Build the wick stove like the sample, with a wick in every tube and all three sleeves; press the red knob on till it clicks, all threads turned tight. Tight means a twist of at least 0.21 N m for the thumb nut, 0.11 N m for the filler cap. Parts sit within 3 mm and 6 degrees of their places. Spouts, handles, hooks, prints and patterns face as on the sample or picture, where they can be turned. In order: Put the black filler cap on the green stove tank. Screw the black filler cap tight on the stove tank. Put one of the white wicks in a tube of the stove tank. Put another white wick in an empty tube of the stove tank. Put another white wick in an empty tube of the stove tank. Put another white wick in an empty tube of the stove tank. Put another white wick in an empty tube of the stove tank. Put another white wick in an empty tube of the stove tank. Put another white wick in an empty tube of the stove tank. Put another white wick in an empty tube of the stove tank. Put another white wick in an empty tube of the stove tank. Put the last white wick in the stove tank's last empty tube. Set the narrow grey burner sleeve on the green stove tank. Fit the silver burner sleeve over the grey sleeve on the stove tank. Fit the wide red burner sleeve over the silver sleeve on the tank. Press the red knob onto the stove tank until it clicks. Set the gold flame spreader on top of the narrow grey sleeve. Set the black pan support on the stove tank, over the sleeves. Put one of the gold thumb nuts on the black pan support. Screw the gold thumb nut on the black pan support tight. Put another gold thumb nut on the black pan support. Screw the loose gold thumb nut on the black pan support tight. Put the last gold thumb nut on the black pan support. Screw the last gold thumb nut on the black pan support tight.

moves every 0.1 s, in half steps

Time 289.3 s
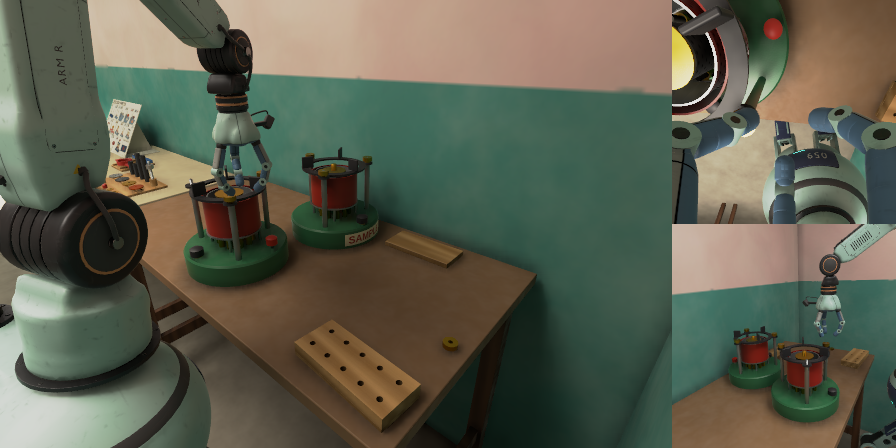C526 R454564433500600500543500410046t500469646i527516647m474516646e426457363

R567530463500460500500
R567528463500460498500
R567528465500460498500
R567528465500462498500
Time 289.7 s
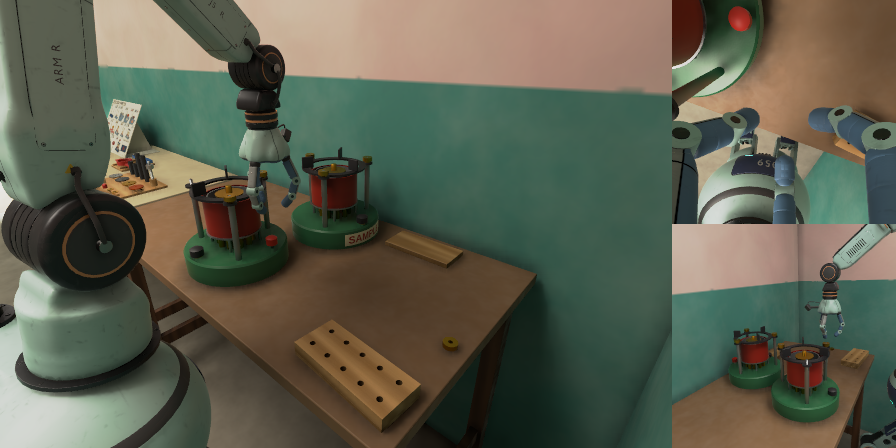C526 R469570425499600501568501426046t500469646i527516647m474516646e427458367

R567530465500462498500
R567530463500460498500
R565528465500460498500
R567528465500460498500
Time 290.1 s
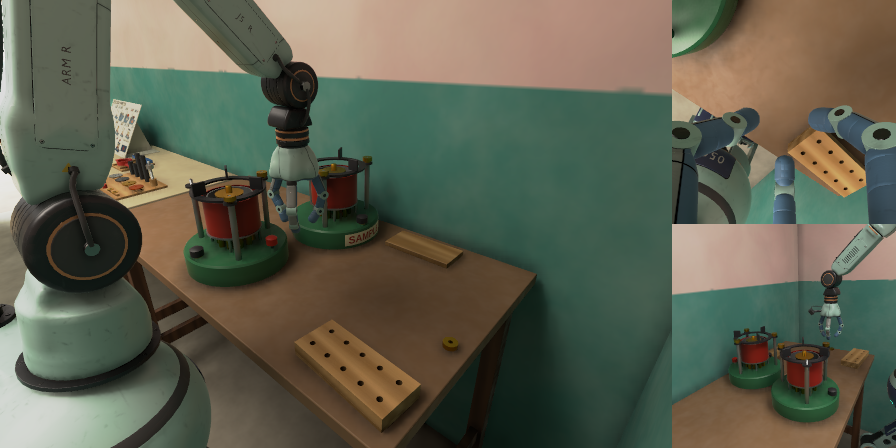C526 R483577417500600501586501449046t500469646i527516647m474516646e433459372

R567528465498460498500m499500500
R567528465498462498500
R567528465500462500500
R567528465500462500500
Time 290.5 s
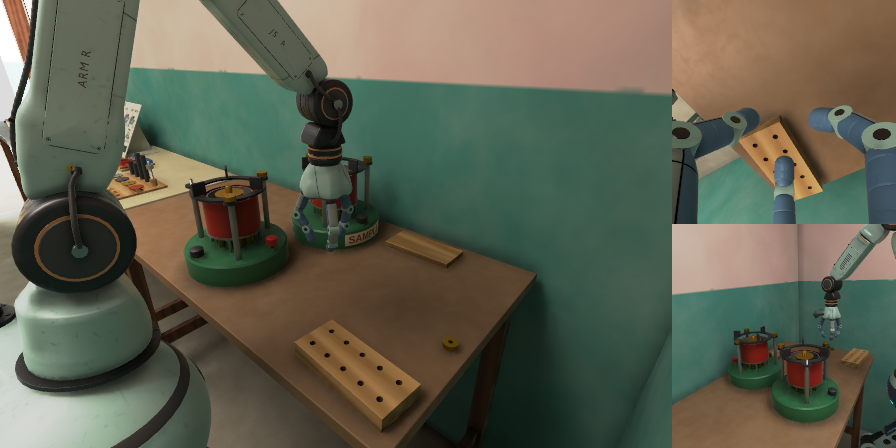C526 R498583409499600501597501475046t500469646i527516647m473516646e442462376

R567530465500460498500
R567530463500460498500
R565528463500462498500
R567528465500462498500
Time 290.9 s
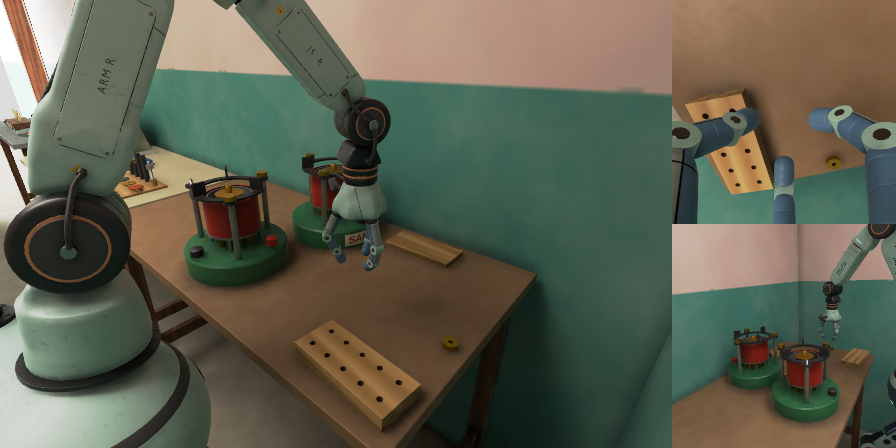C526 R511589402499600501600501501046t500469646i527516647m473516646e454467379

R567528465500462498500
R569530465500460498500
R567528465500460498500
R567528465500462498500
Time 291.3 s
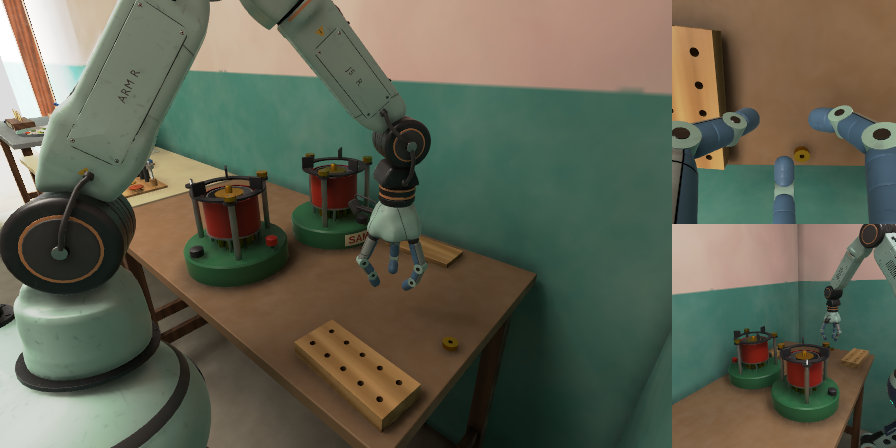C526 R528596394499600501594500534046t500469646i527516647m473516646e466473379

R565528465500462498500
R567530465500462500500
R567530465498462500500
R563530465498462498500
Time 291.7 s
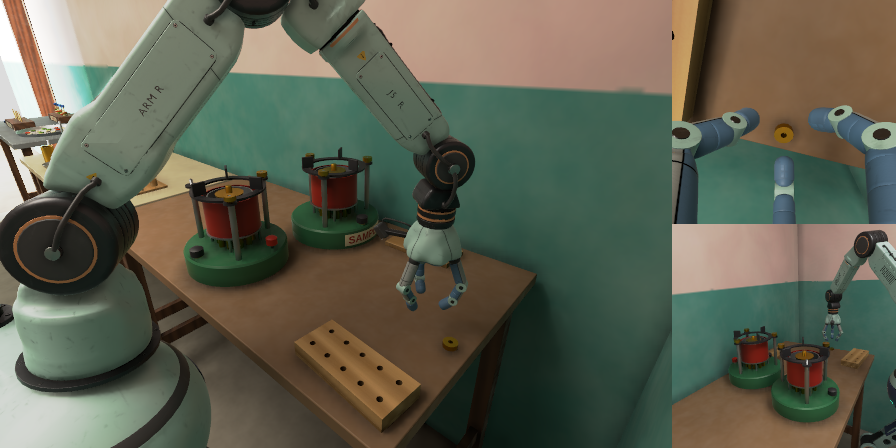C526 R540601387499600501583500556046t500469646i527516647m473516646e479481377

R556536471500462498500
R542544477500464498500
R524544488500470498500
R510536496500478498500
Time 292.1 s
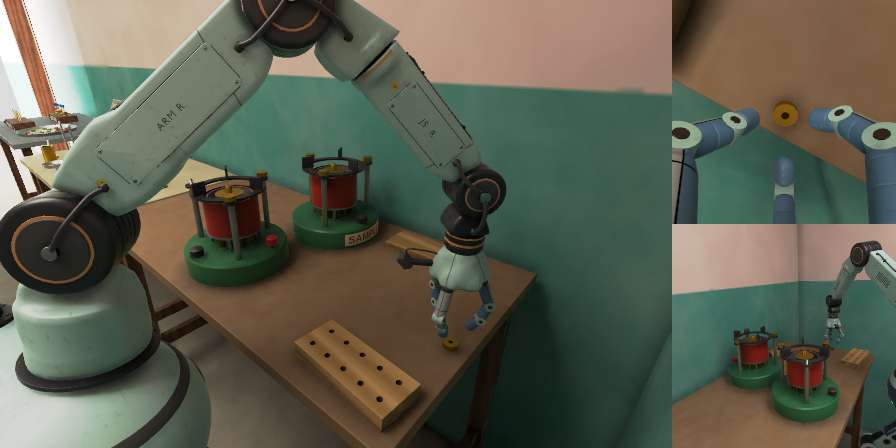C526 R552611381499600500563500578046t500469646i527516647m473516646e488489375

R502522500500488498500
hold
hold
hold
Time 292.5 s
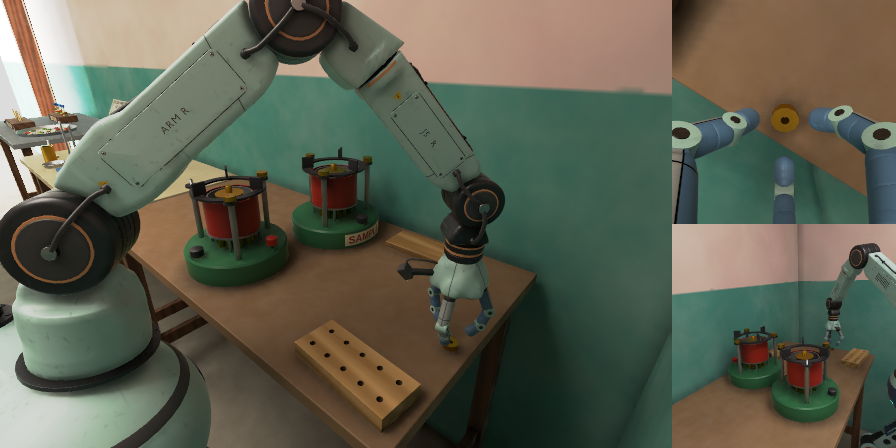C526 R552614381500600500558500581046t500469646i527516647m473516646e489491375

R500516500t500511500i490494500m510494500
R500532500t500512500
R500540502t500510500i494496500m510494500
R500536502t500504499i494496498m505497498
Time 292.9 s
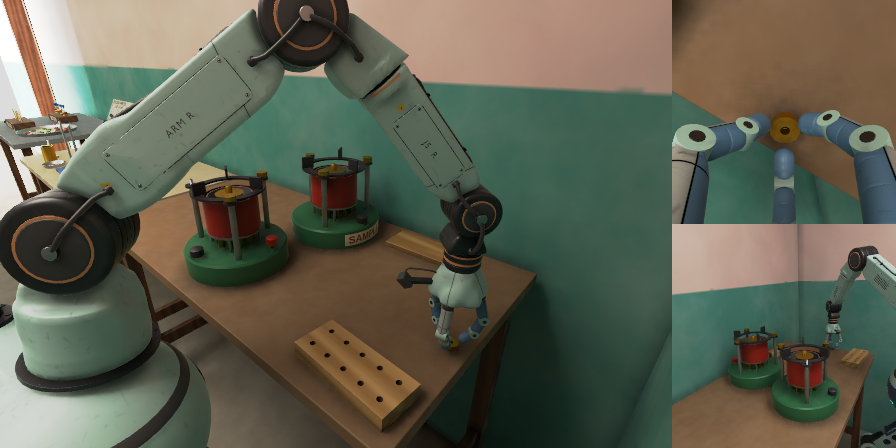C526 R552619381500600500558500581026t500480647i518511647m482511647e491494376

R500522500t500502500i498498500m502498500
Rt500504498i494496497m505497497
Rt500507497i491495496m508495496
Rt500508497i490494495m509495496
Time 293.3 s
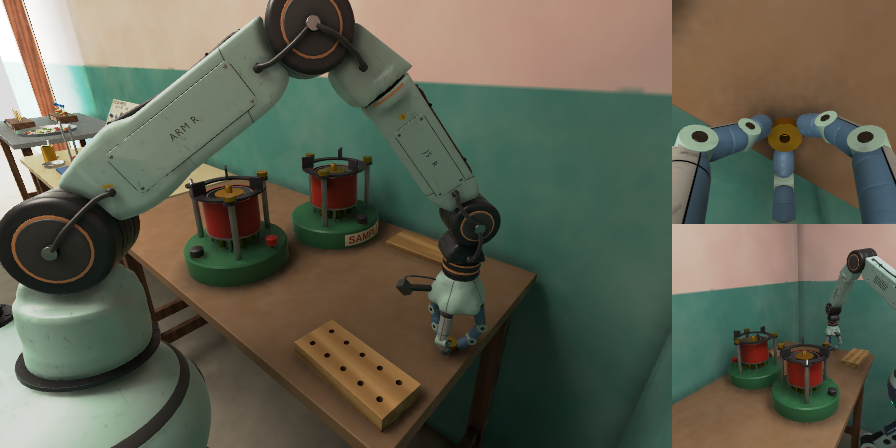C526 R552622381500600500558500581023t500481646i517510646m483509646e493495376

Rt500508497i489494495m510495496
Rt500508497i488493495m510494496
hold
R500496500m510494495
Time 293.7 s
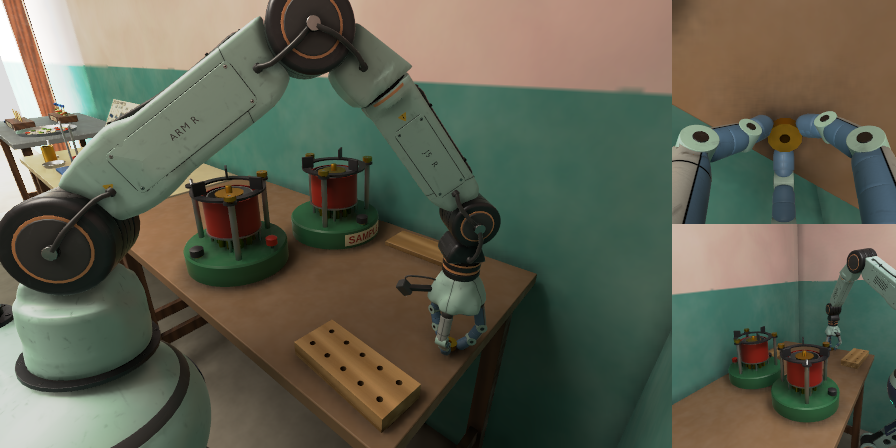C526 R552622381500600500558500581022t500482646i517510646m484509646e493495376

R500472500500492500500
R500444500500484500500
R498416500500474500500
R496402502500468500500
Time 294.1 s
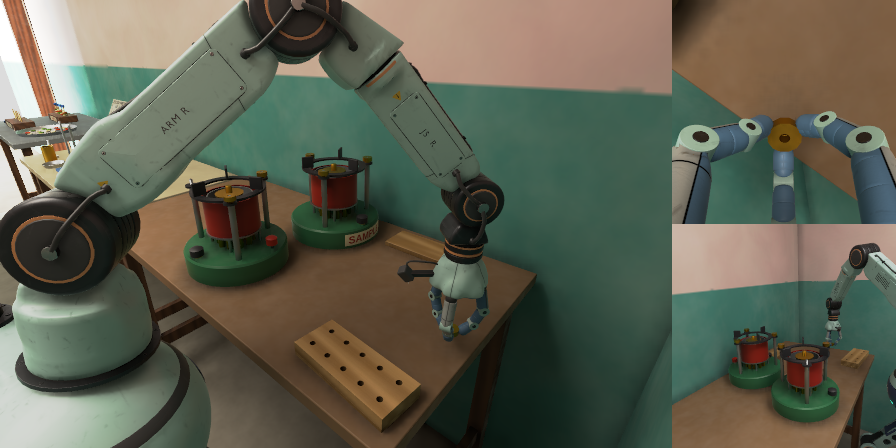C526 R552614381500600500552500586022t500481646i517510647m484509646e488489375

R484404510500464500500t500510495i487492493m512494494
R468418519500462500500t500511495i486491492m513493493
R451434531500462500500t500512494i484490491m515492492
R439446539500464500500
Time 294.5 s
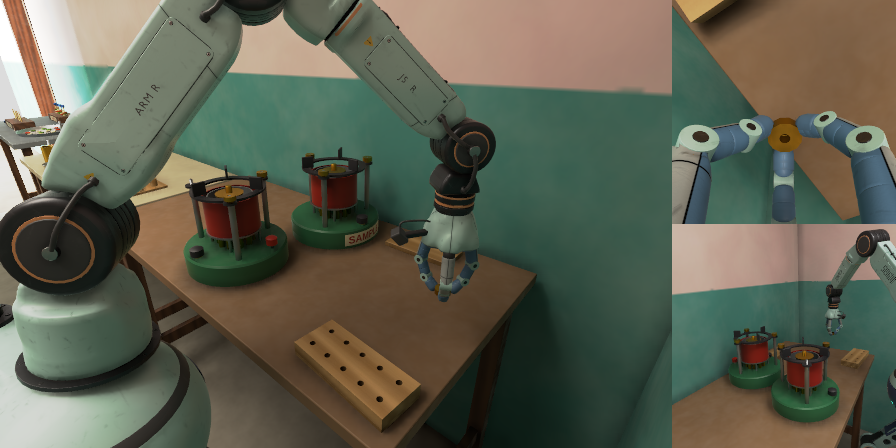C526 R545593385501600501523499597021t500482646i517510647m484509646e475478375

R427460545500464502500
R417468551500464502500t500510495i486491492m512494494
R411472556500464502500t500511495i485490491m514493493
R411474556500464500500t500512495i484490491
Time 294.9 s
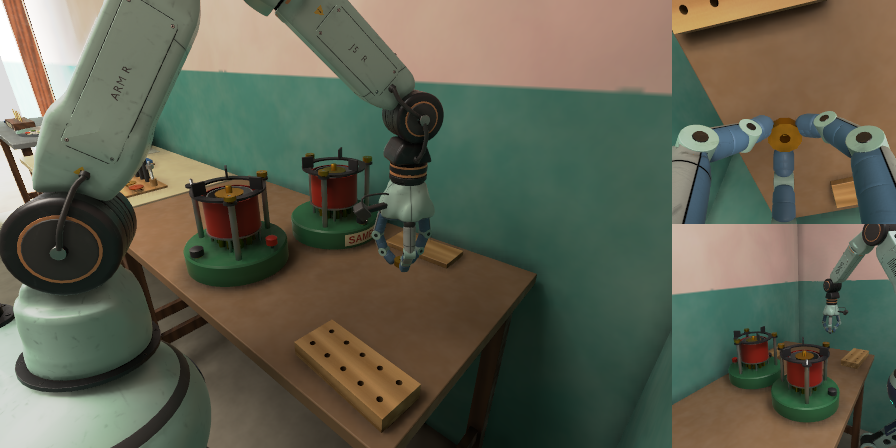C526 R528585396501600501496500600021t500482646i517509646m484509646e461469377

R413476555500464500500
R413476553500466502500
R413474553500466502500
R413474555500464502500
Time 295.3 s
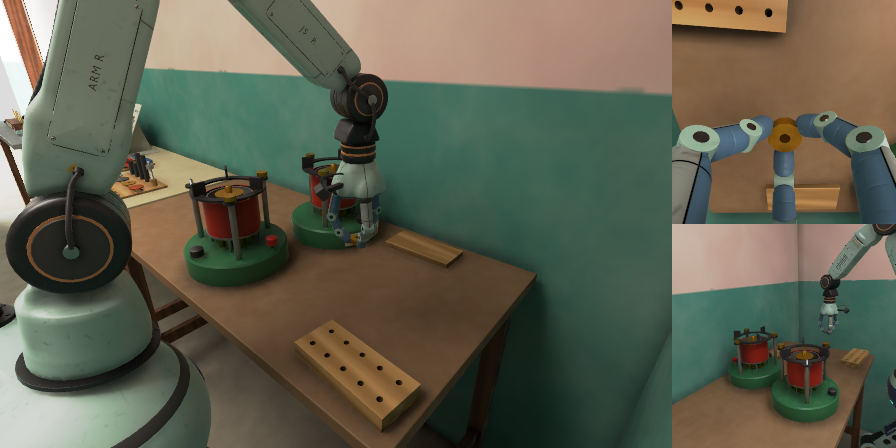C526 R509579408501600500469500595021t500482646i517509646m484509646e446463377

R413474555500464502500
R413474555500466502500
R411474556500466502500
R411474556500464502500
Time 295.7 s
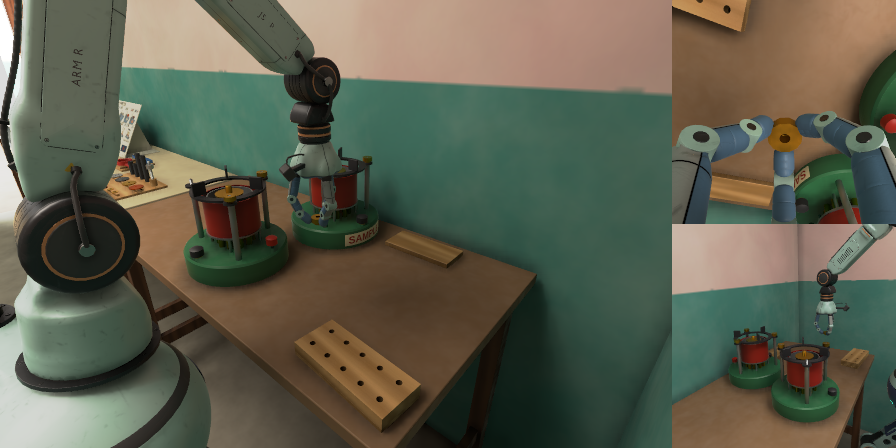C526 R489574420501600500446501584021t500482646i517509646m484509646e435460374

R411476556502464502500
R415476555502464502500
R415474555500464502500
R413474557500464502500
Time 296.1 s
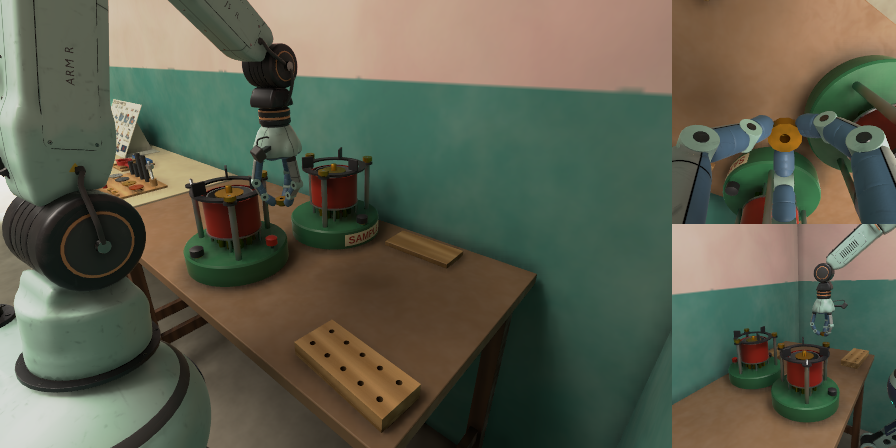C526 R473569430501600500427501568021t500482646i517509646m484509646e430459370

R411476558500466502500
R411474558500466502500
R411474558502464502500
R413474555502464504500
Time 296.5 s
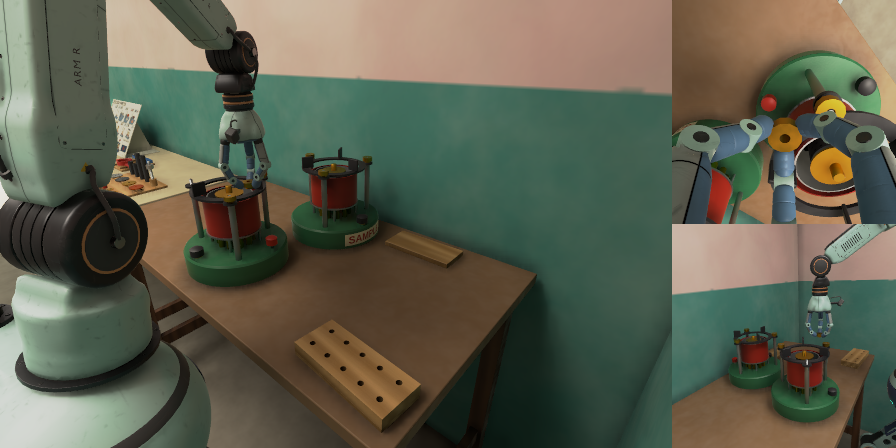C526 R451563444501600500410501544021t500482646i517509646m484509646e428459370

R411474558500464502500
R411476558500466502500
R411476560500464502500
R415476557500464502500
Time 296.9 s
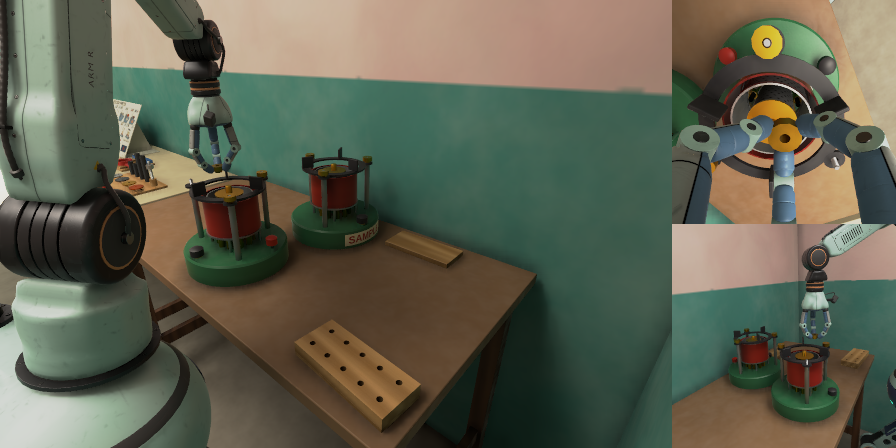C526 R431557456501600500402501518021t500482646i517509646m484509646e428460376

R415478555500466502500
R417486551500464502500
R433510541502464502500
R453534531502466502500
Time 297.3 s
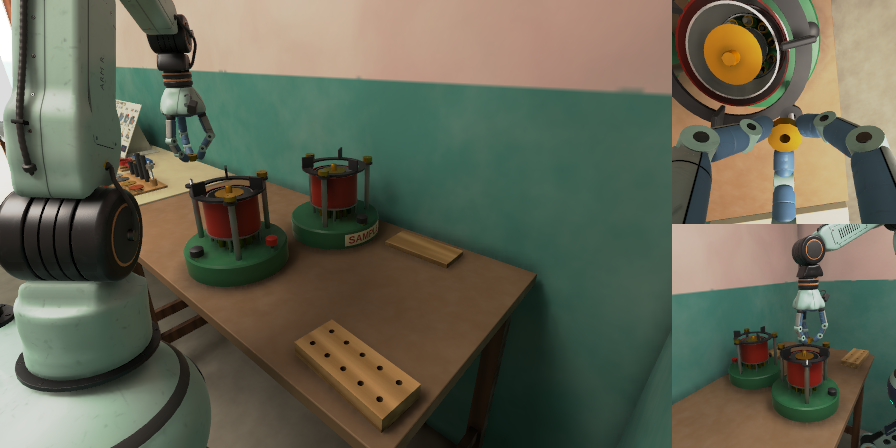C526 R414555466500600500400500491021t500482646i517509646m484509646e425463386

R476546516502472500500
R492546506502480500500
R498528500502490502500t500510495i486491492m511494495
R500508500t500509496i488492493m510495496
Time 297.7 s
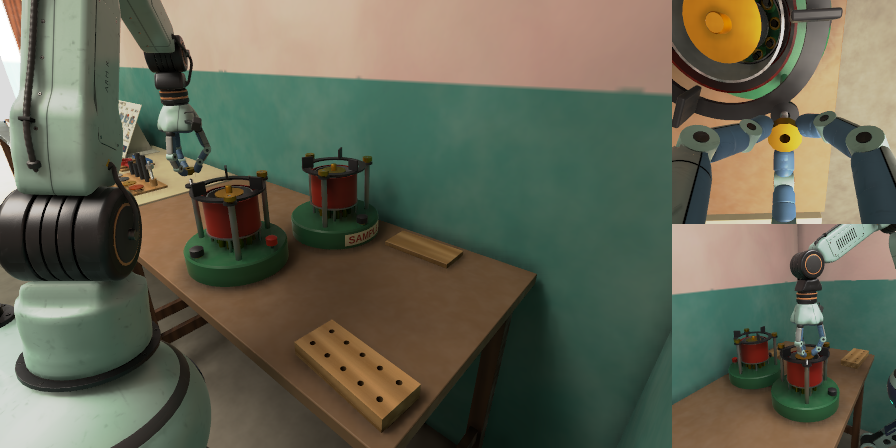C526 R411564469500600500403501476021t500482646i517509646m484509646e424464390

R502500500500500500500t500508496i489492494m509495496
hold
R500502500
R500508500
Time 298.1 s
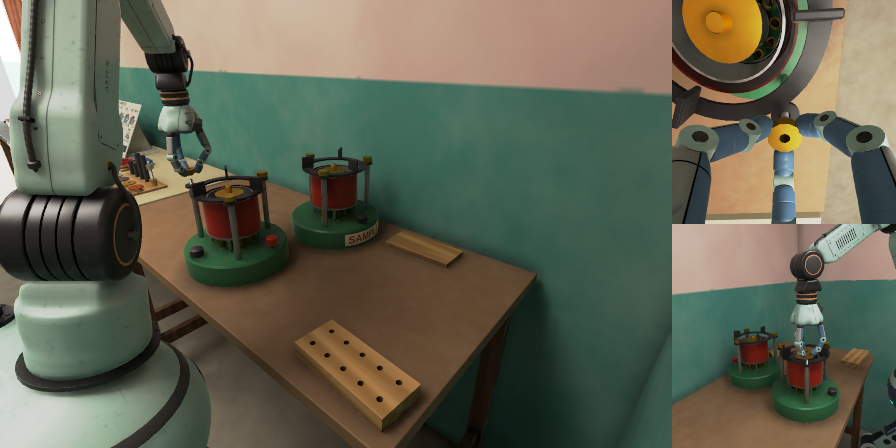C526 R411564469500600501403500476022t500482646i517509646m484509646e424464391

R500514502
R500516502
R500518500
R500518498
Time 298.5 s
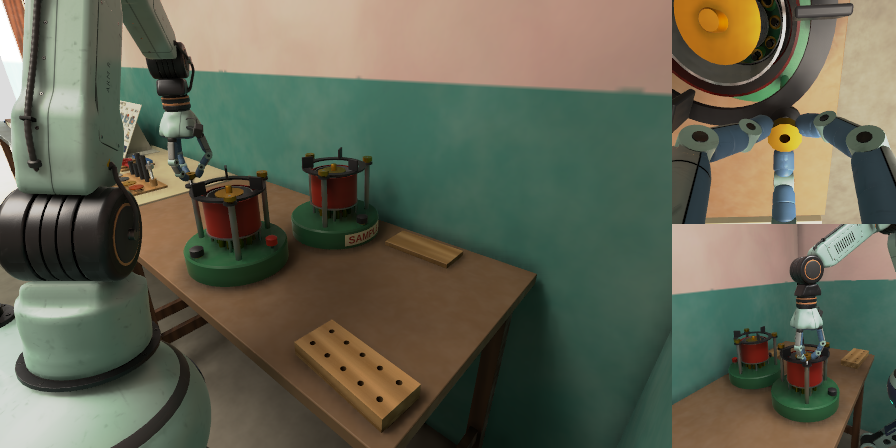C526 R411568469500600500403500476022t500482646i517509646m484509646e424465392

R500516498
hold
R500504498t500509496i488492493m510494495
Rt500511495i486491492m512493494
Rt500512495i485491492m513493494
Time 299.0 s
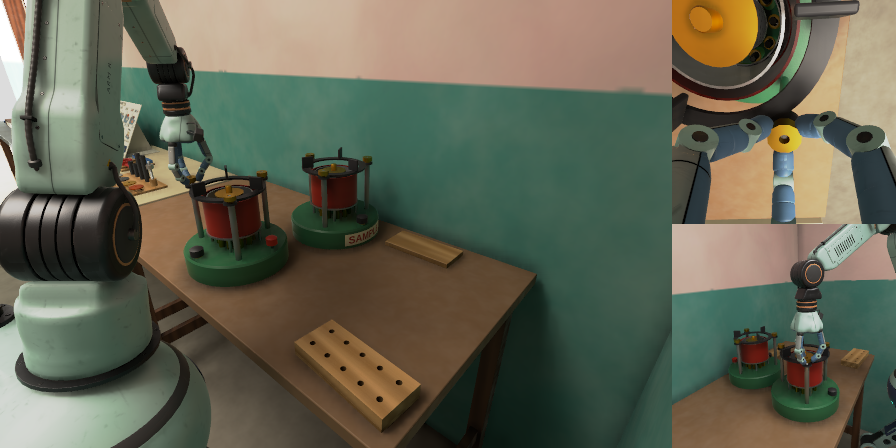C526 R411569469500600501403500476021t500482646i517509646m484509646e424465393

R500502500500508500500i484490491m514493493
R500502500500546500500
R500502498500588500500t500512494
R500502498500608500500
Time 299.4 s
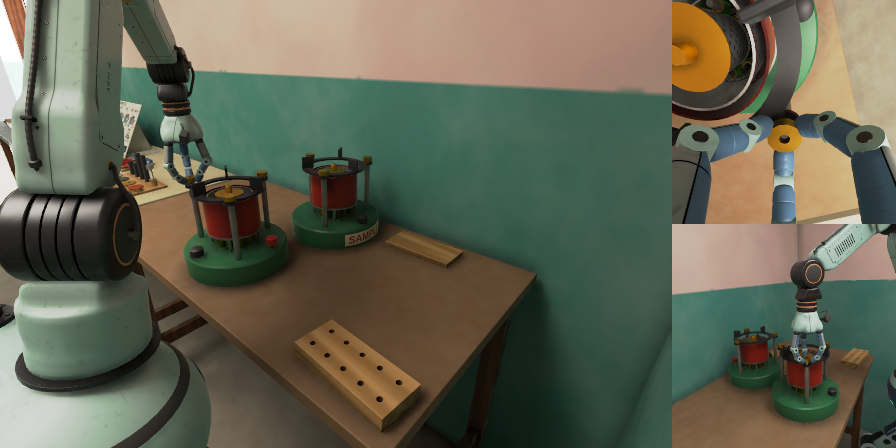C526 R411569469500600501402500518021t500482646i517509646m484509646e424465393

R500502498500612502500
R500502498500614502500
R500502500500614500500
R498502500498612500500
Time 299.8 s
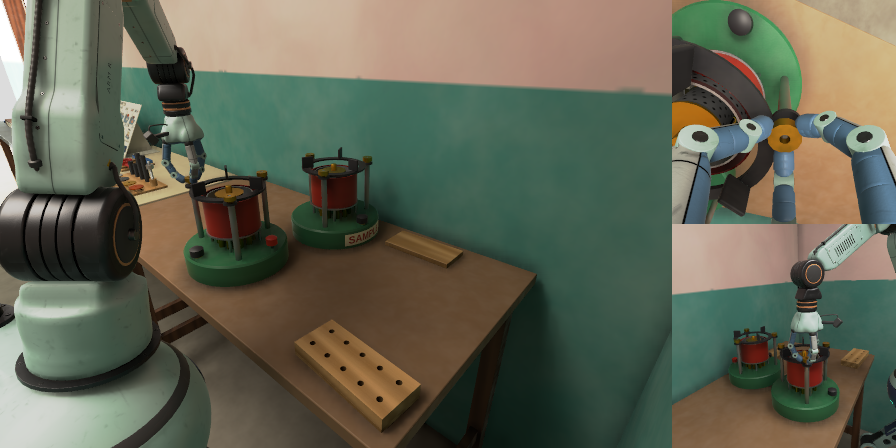C526 R411569469500600501439499580021t500482646i517509646m484509646e424465393

R498502500500612502500
R498502500500610502500
R498502500500612500500
R498502500500614500500
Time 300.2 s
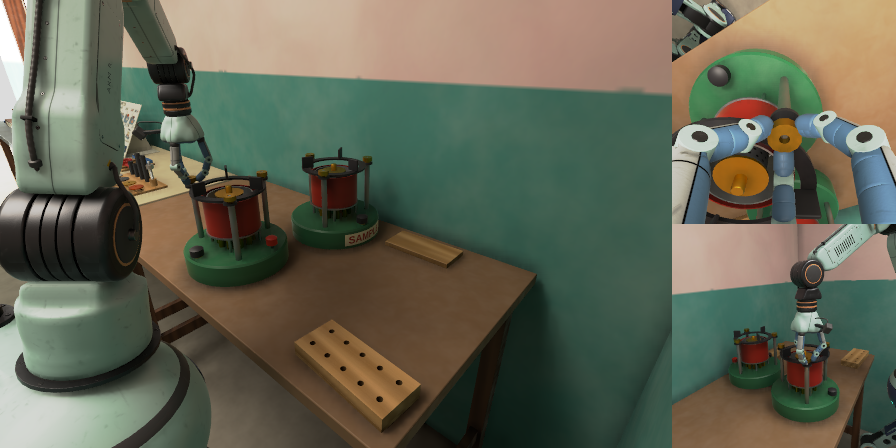C526 R411570469500600501519499598021t500482646i517509646m484509646e424466393

R498502500500612500500
R498502502500612500500
R498502502500614500500
R498502502502612502500
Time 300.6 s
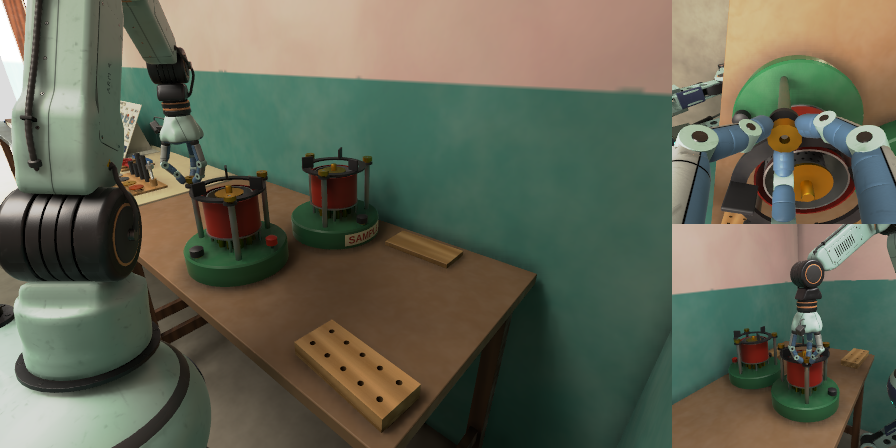C526 R411570469501600500586499552021t500482646i517509646m484509646e423466393

R500502502502612502500
R500502502500612500500
R500502502500612500500
R500502502500610500500
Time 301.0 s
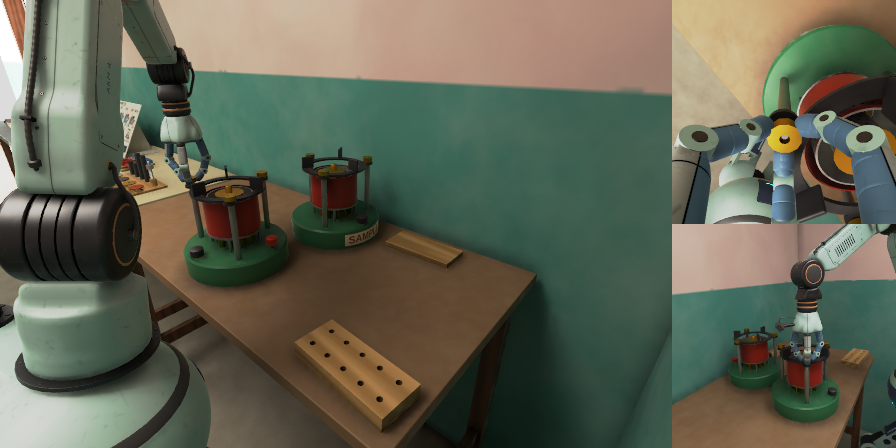C526 R411570469500600501592500461021t500482646i517509646m484509646e424465393

R500502502500612500500
R500502502500612500500
R502502502500606500500
R502502502500566500500
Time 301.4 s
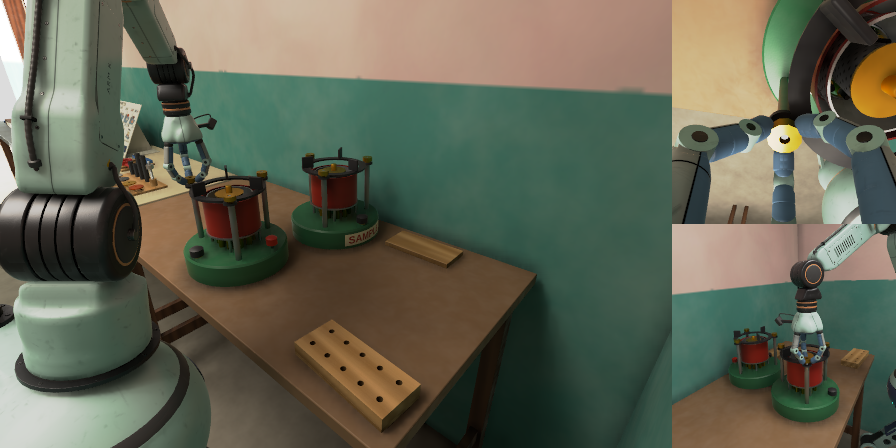C526 R411570469500600500544500410021t500482646i517509646m484509646e424466393

R502502500500522500500
hold
hold
Rt500506498i492495497m507496497
R502502500500490500500t500499500i499500500m501500500
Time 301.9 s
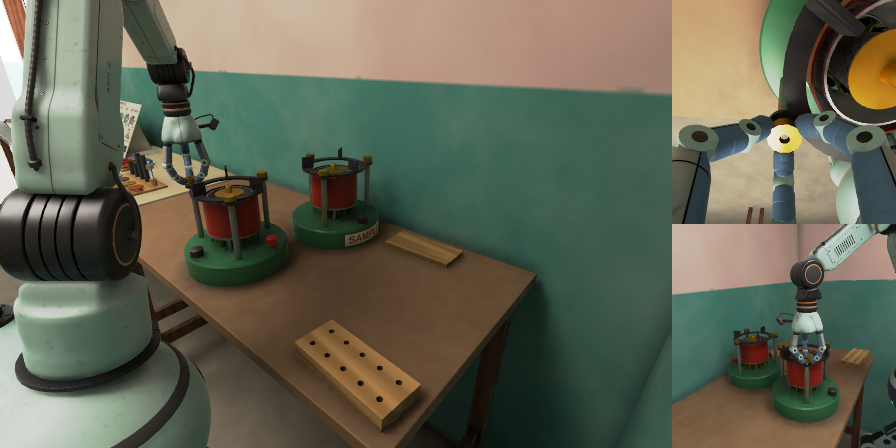C526 R411570469500600500535500406021t500482646i517509646m484509646e424466393

R502502500500452500500t500498500i502501500m498501500
R502502502500410500500t500497500i503502500m497502500
R500502502500390500500
R500500500500386500500
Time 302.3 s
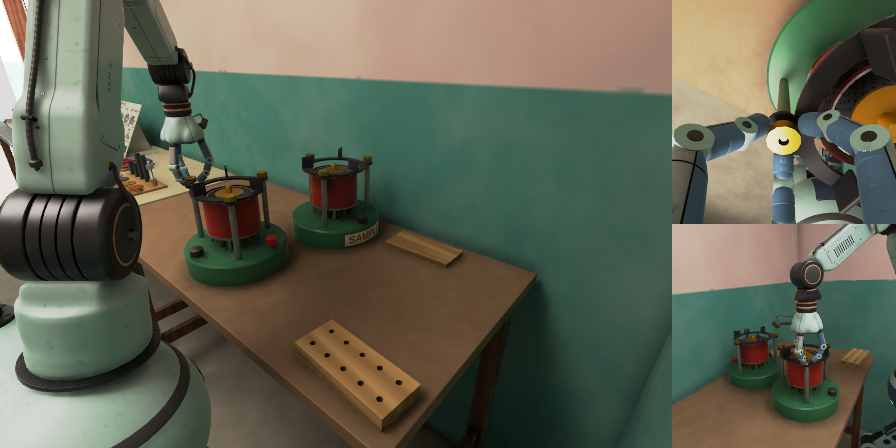C526 R411570469500600500579500439028t500478646i519511646m481511646e424466393

R500500500500388500500
R500500500500390500500t500499500i501500500m499501500
R500500500500388500500t500498500i501501500
R500500500500390500500m499501500
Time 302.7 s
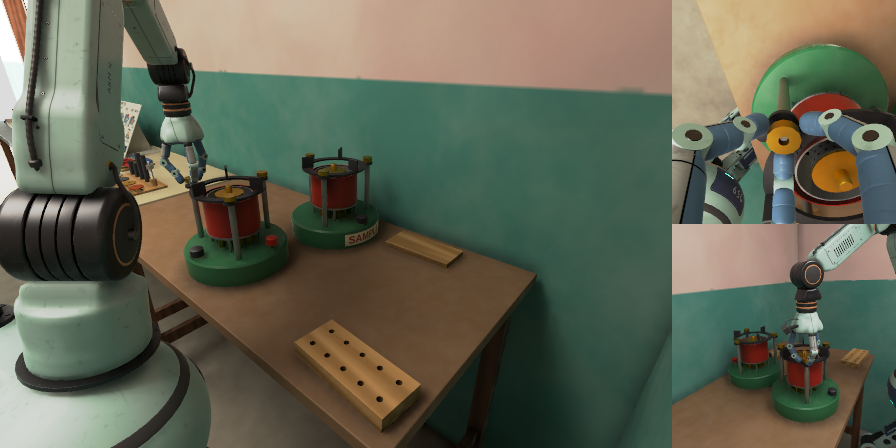C526 R411570469500600500598500518030t500477646i520511646m480511646e424466393

R500500500500390500500
R500500500500388500500
R500500500500388500500
R500500500500388500500
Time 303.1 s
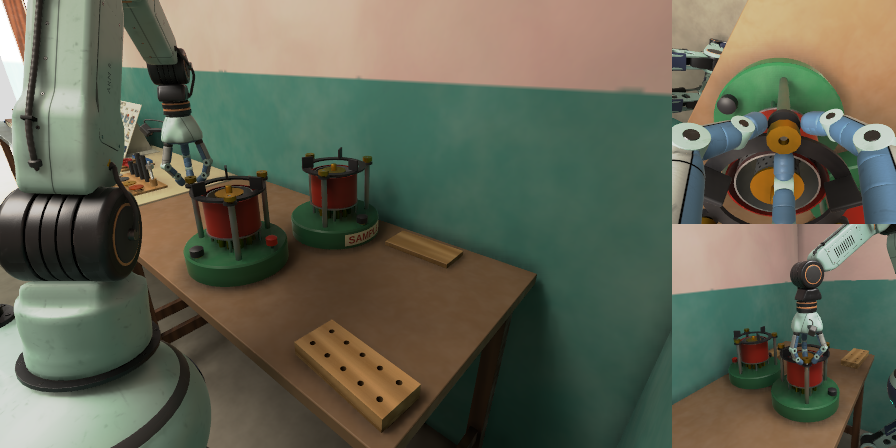C526 R411570469500600500553499585032t500476646i521512646m479512646e424466393

R500500500500388500500
R500500500500388500500
R500500500500388500500
R500500500500388500500
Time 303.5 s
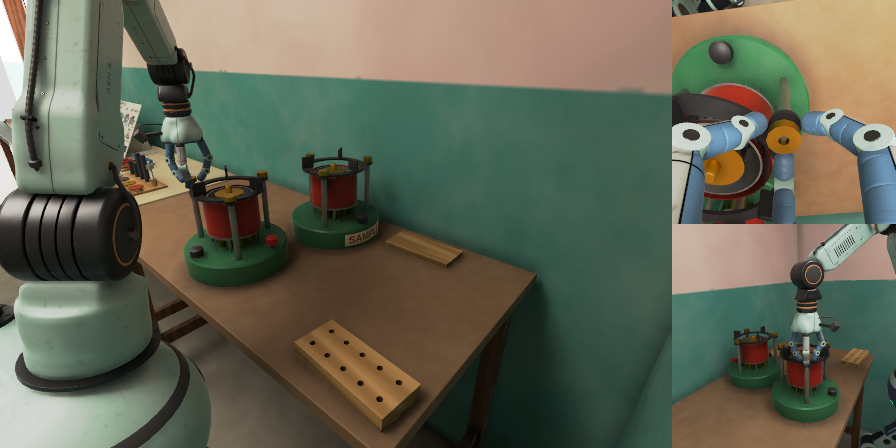C526 R411570469500600501473499596032t500476646i521512646m479512646e424466393

R500500500500388500500
R500500500500388498500
R500500500500388498500
R500500500500390500500
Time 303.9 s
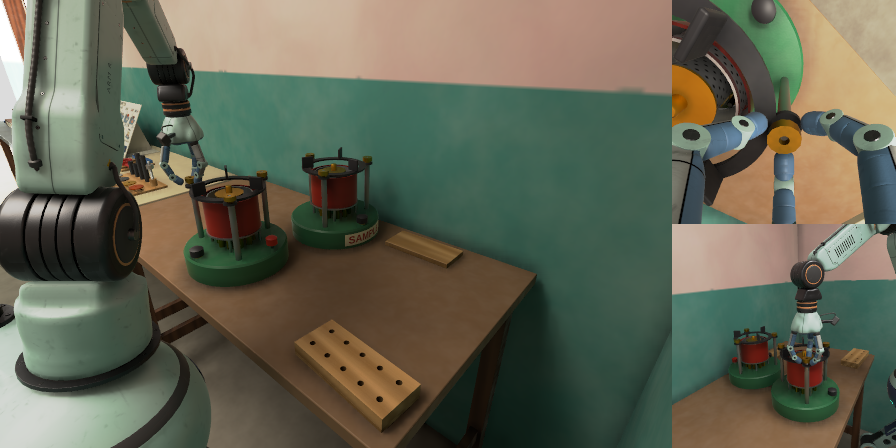C526 R411570469500600501415500553032t500476646i521512646m479512646e424466393

R500500500500388500500
R500500500500388500500
R500500500500388500500
R500500500500390498500
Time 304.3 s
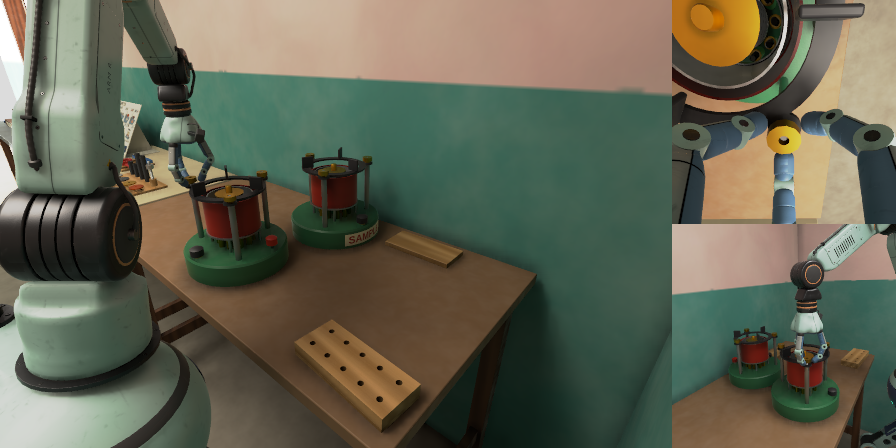C526 R411570469500600501407500463032t500476646i521512646m479512646e424466393

R500500500500388498500
R500500500500388500500
R500500500500388500500
R500500500500396500500
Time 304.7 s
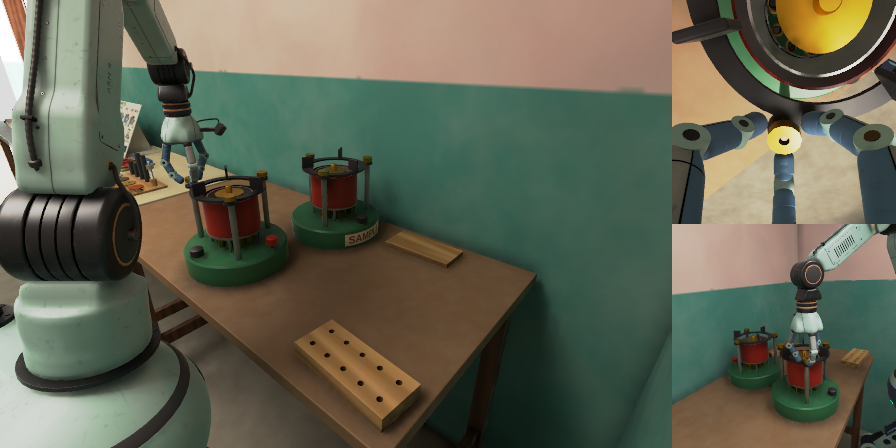C526 R411570469500600501465501406032t500476646i521512646m479512646e424466393

R500500500500434500500
R500500500500476500500
hold
hold
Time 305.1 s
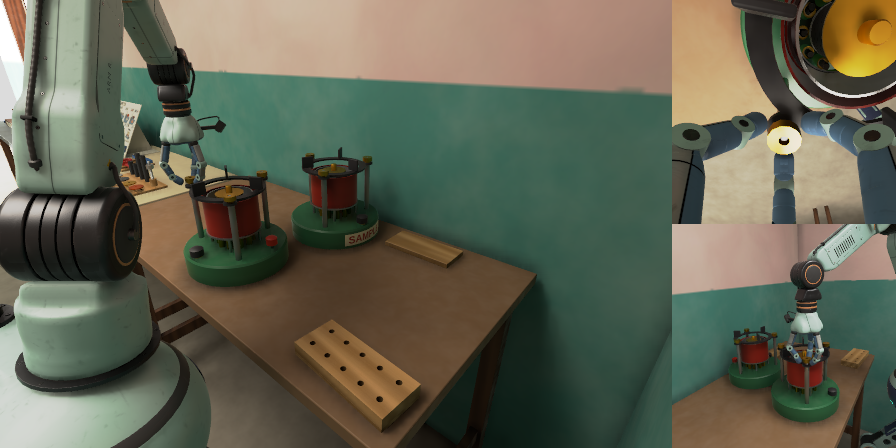C526 R411570469500600501494501400032t500476646i521512646m479512646e424466393

R500500500500502500500t500504500i496498500m503498500
hold
Ri496497500m503498500
R500500500500508500500t500501500i499499499m501500500
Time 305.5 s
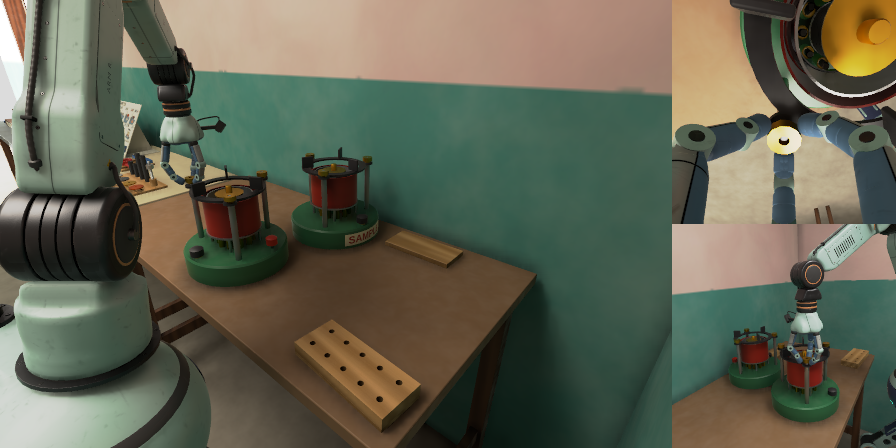C526 R411570469500600501493501400026t500479646i518511647m482510646e424466393

R500500500500546500500t500504499i494496497m505497498
R500500500500588500500t500505498i493496496m506496497
R500500500500606500500i492496497m507495497
R500500500500610500500t500506497i491496496m508494496
